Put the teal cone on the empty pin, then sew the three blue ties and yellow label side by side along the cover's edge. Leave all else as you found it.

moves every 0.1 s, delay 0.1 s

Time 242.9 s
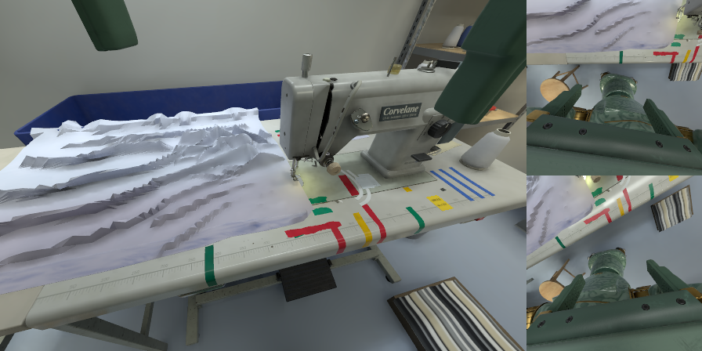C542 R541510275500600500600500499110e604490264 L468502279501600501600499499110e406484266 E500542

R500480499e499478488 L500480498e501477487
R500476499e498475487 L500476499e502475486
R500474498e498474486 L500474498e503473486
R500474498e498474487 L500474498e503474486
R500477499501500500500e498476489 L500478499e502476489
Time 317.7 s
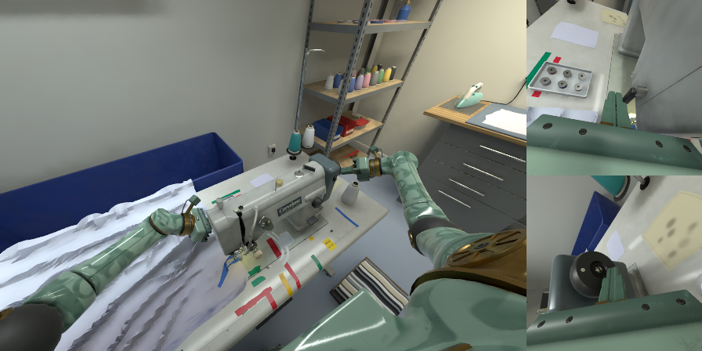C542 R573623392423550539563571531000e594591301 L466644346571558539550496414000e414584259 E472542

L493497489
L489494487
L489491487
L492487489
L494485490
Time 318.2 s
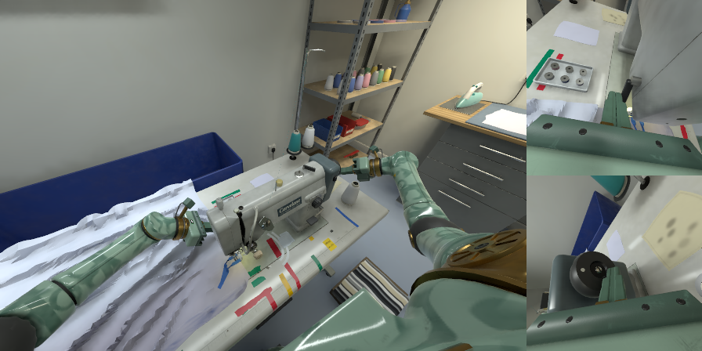C542 R573623392423550539563571532000e594591301 L462643342570559540551497414000e407583254 E472542

L497482492
L500482495
L501486499
L498491501
L489486490
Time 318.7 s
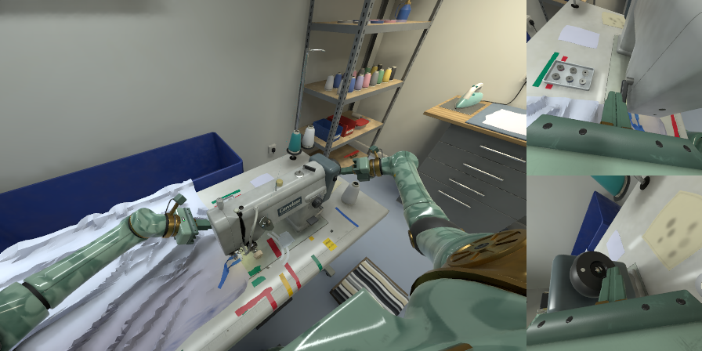C542 R573623392423551539563571532000e594591301 L459636340570559539551497414000e401580253 E472542

L481481476
L485493464499500502500
L495510459499501504500
L505521460498501505500
L510526462498501505500
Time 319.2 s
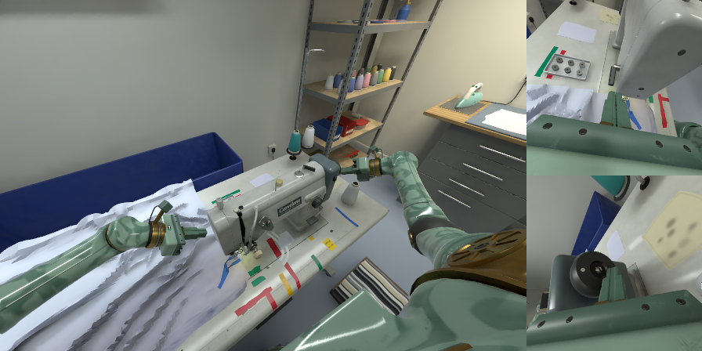C542 R573623392423550539563571532000e594591301 L453633328569561539551497414000e390576243 E472542

L517528467498501505500
L522529472498501506500
L524530478498501505500
L522530485499501504500
L519529494
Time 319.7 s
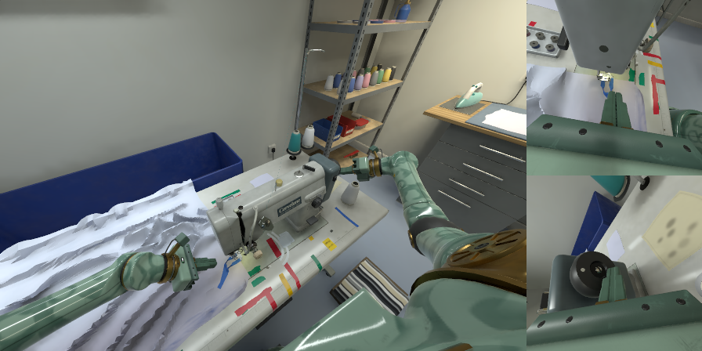C542 R573623392423550539563571531000e594591301 L463649312563569535550499413000e389579240 E472542

L515526501
L508516502
L502505500
hold
hold
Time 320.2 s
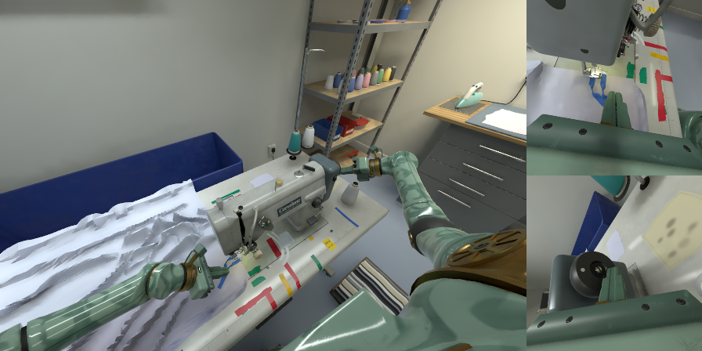C542 R573623392423550539563571531000e594591301 L469660311562571535549500413000e396585242 E472542

hold
hold
L499499499
hold
L499499499
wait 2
L508508509500498500500
L516515518500497500500
L513513516500497500500
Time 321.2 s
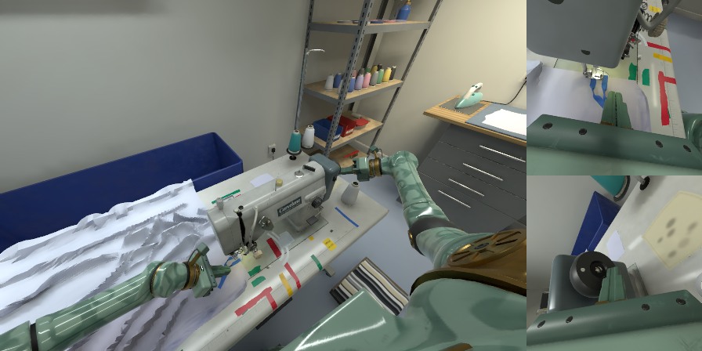C542 R573623392423550539563571531000e594591301 L473663315561571536551500414000e401588245 E472542

L503507511
L496503507
L496501506
L497500504
hold
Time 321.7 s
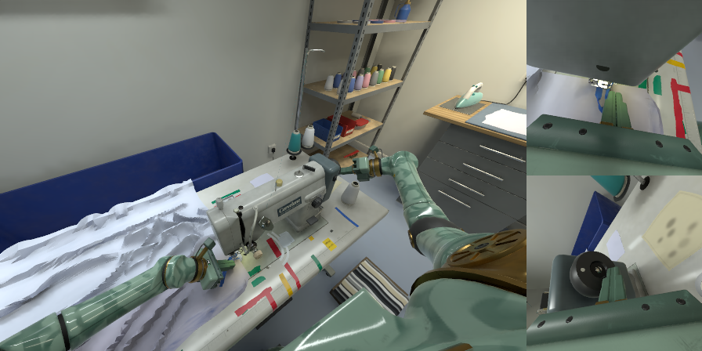C542 R573623392423550539563571531000e594591301 L473665319560571537552500415000e405590246 E472542

hold
hold
L500497494
L500494488
L493488482
L488483478
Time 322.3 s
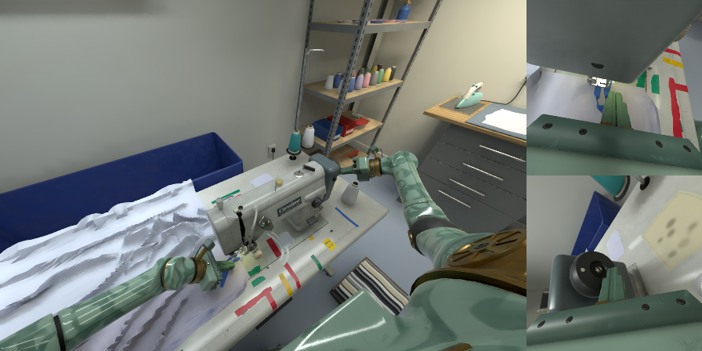C542 R573623392423550539563571532000e594591301 L473664317560571537552500415000e403589246 E472542

L491487485
L497495494
hold
hold
hold
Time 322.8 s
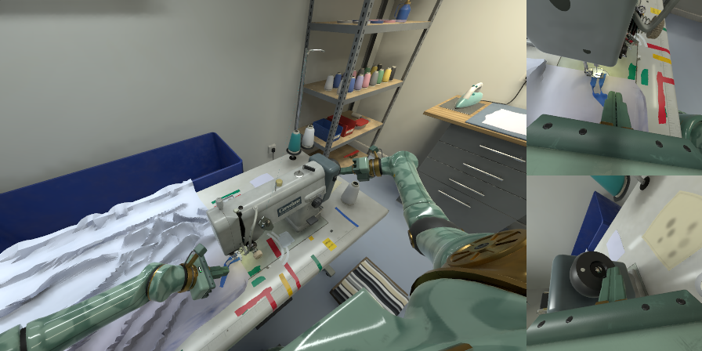C542 R573623392423550539563571531000e594591301 L469659311560571537552500415000e396585242 E472542

L490484496
L480469495
L476464502501501498500
L477466511501501496500
L477467519502501495500
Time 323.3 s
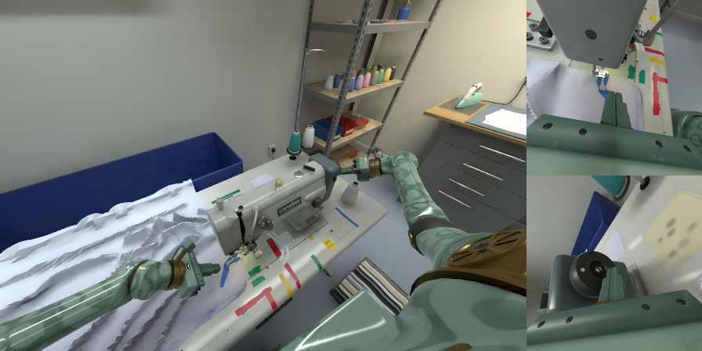C542 R573623392423550539563571532000e594591301 L463649311561570537552500415000e389580239 E472542

L477469524502501494500
L482471528502501494500
L489474532502500494500
L495477535502500494500
L501481537502500495500
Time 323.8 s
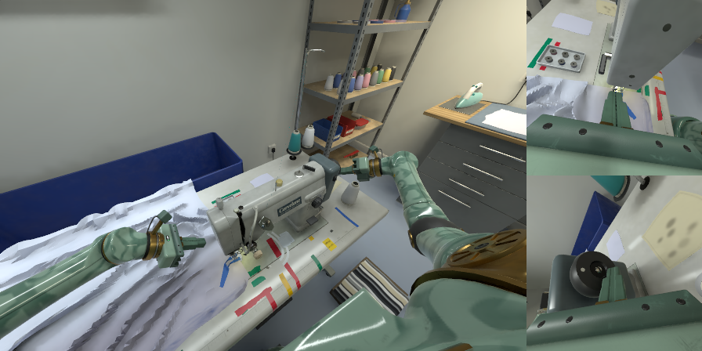C542 R573623392423550539563571531000e594591301 L453632327569562538551497414000e390576243 E472542

L515494530
L525507520501500499500
L520517510
L510521504
L507521504
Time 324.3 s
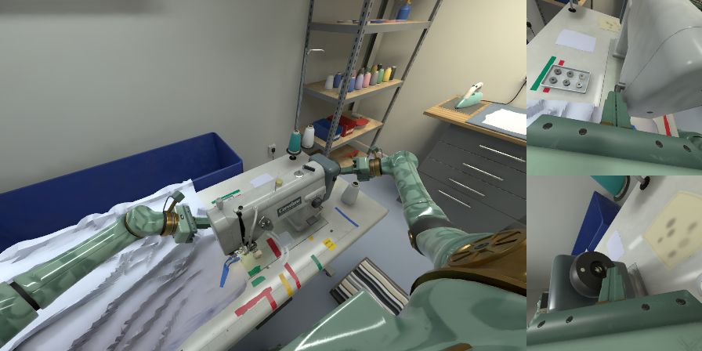C542 R573623392423550539563571531000e594591301 L460633339572558539550496414000e399579252 E472542

L509518505
L503508503
L496501499
L494498498
hold
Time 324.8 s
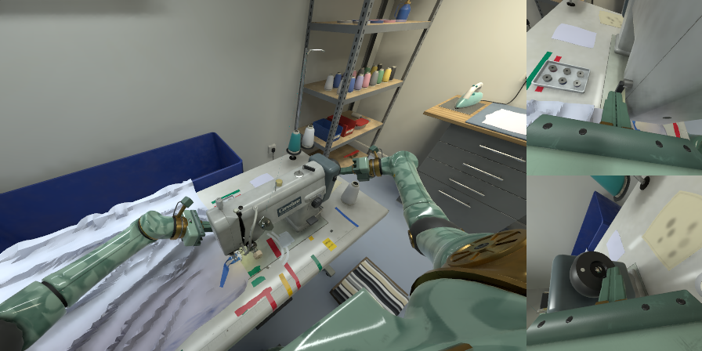C542 R573623392423550539563571531000e594591301 L462640341571558539550496414000e405582254 E472542

hold
hold
R484499513
R475492527
R479470520e489489519
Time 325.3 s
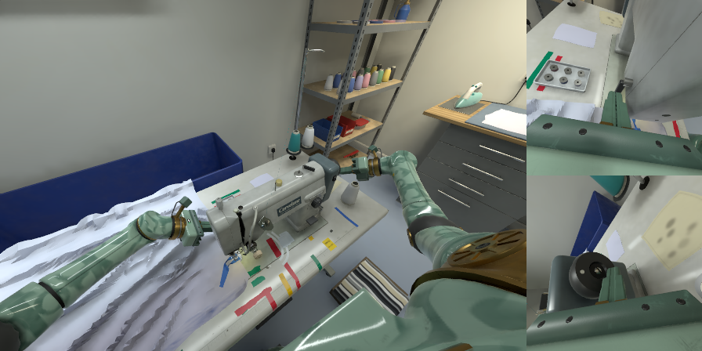C542 R570623396423552538563571531000e590588308 L462639341571558539550496414000e404582254 E472542

R492456498
R509469473
R518495460
R509526471
R494542494
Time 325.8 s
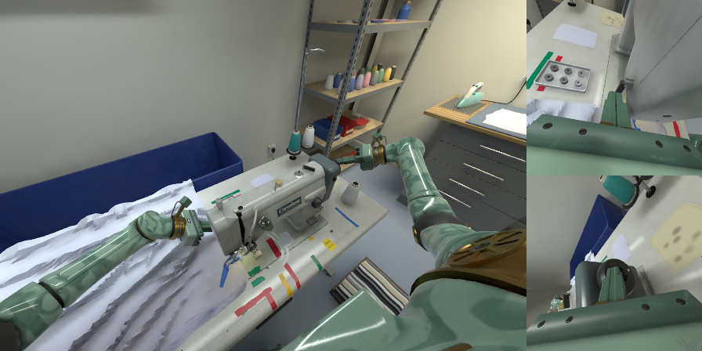C542 R574612392424552539564571531000e596589300 L462639341571558539550496414000e404582253 E472542

R478531518
R468507532
R475475522
R490457500
R507466475
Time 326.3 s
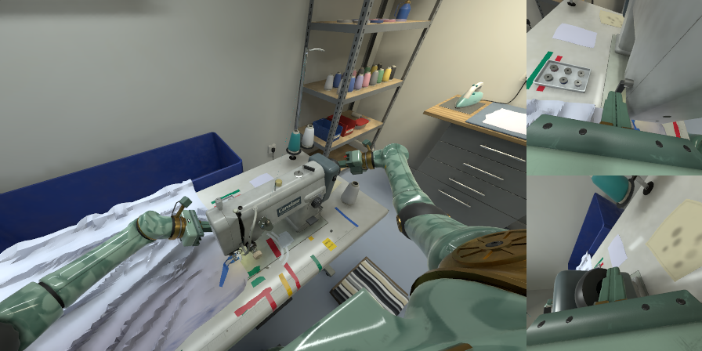C542 R568620399424552538564571531000e590587308 L462640340571558539550496414000e404582253 E472542

R517489460e521513468
R511523469e504516478
R497542489
R481533513
R470514529
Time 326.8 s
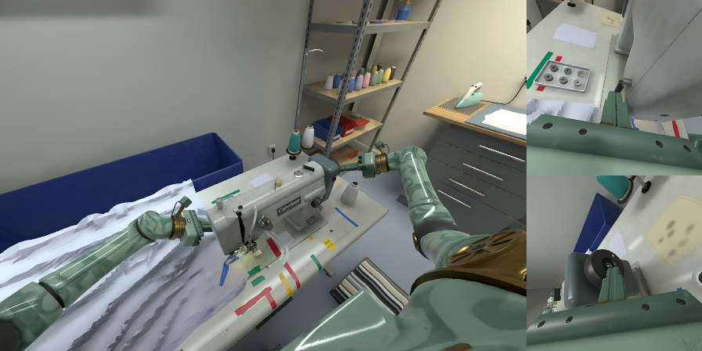C542 R574621392423551540563571531000e592591303 L462639341571558539550496414000e404582254 E472542

R474499522
hold
hold
hold
R493481500
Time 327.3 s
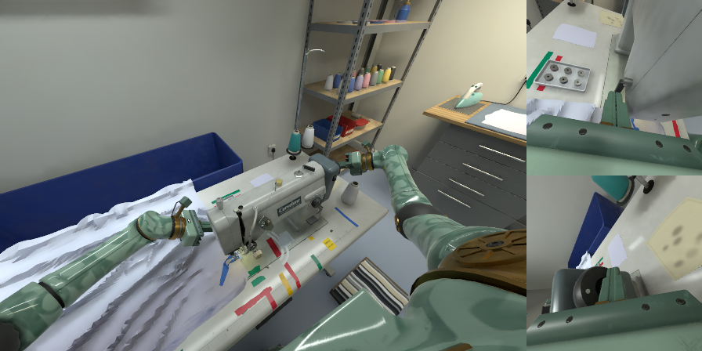C542 R569622399423551539563571532000e588588309 L462639341571558539550496414000e404582254 E472542

R494462498
R505461481
R517485460
R512521467
R498542488
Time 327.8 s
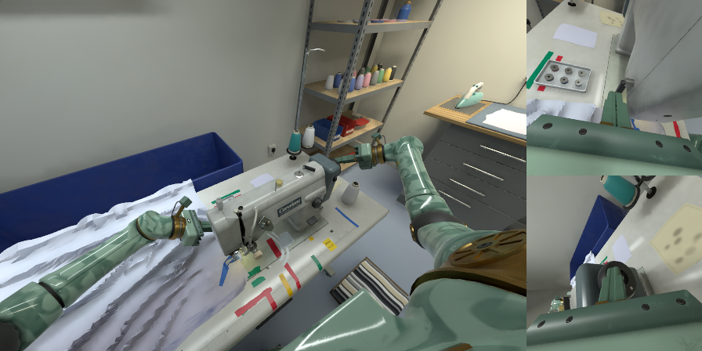C542 R574612393424552539564570531000e596589301 L462639341571558539550496414000e404582253 E472542

R480535514
R468513532
R473478524
R488457503e502494504
R506464477
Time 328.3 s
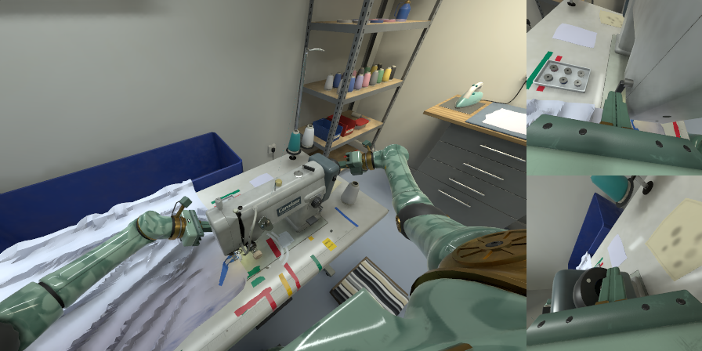C542 R569620399424552538564571531000e589587308 L462640340571558539550496414000e404582253 E472542

R517486460
R512522468
R498542488
R480534514
R468512531
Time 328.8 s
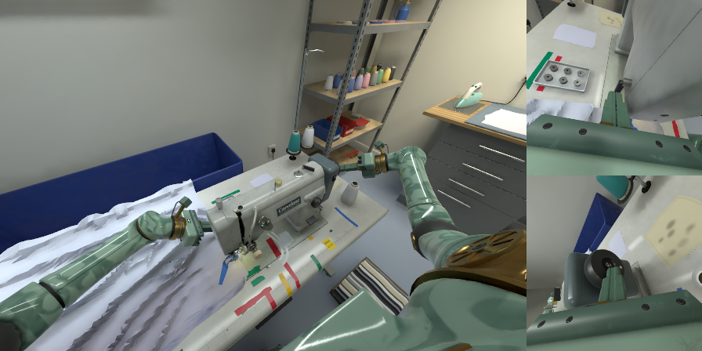C542 R575620391423551540563571532000e594592301 L462639341571558539550496414000e404582254 E472542

R473478524
R487457504
R506464478
R517486460e520514468
R512522467
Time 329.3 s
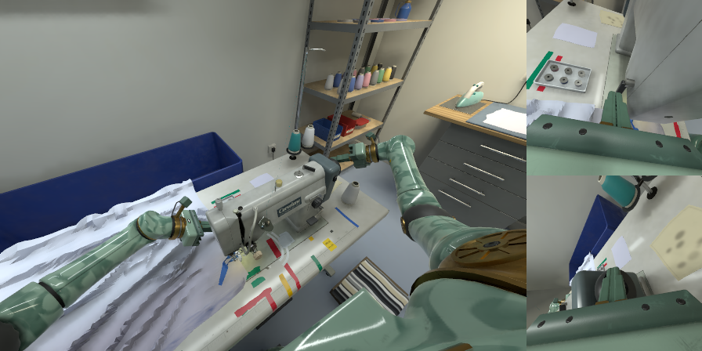C542 R570612397424552539564571531000e593588305 L462640340571558539550496414000e404582253 E472542

R497542489
R480535514
R468512531
R473478524
R487457504
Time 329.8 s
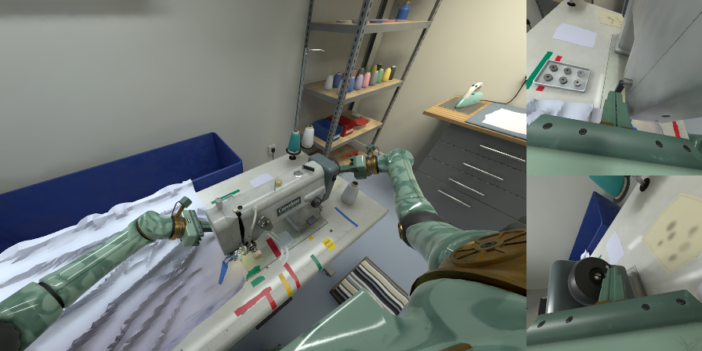C542 R570623397423551539563571531000e588589307 L462639341571558539550496414000e404582253 E472542

R506465477
R517487460
R512522468e505516478
R497542489
R479534515
